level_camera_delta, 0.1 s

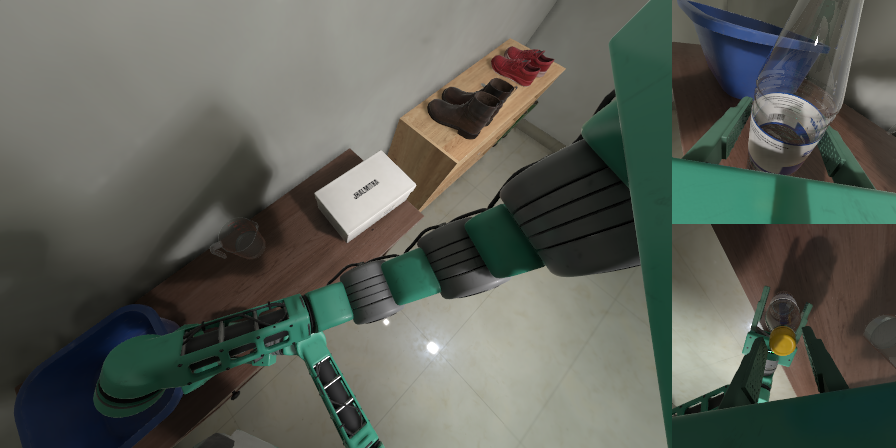R -285 623 -82, 0 100 0, -58 0 81, 46. L -312 744 -83, -99 17 0, 0 0 100, 80. Base. Camera 827, 0 93 36, 100 0 0

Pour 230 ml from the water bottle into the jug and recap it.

R499498500500500501500 L501500500 B500500500
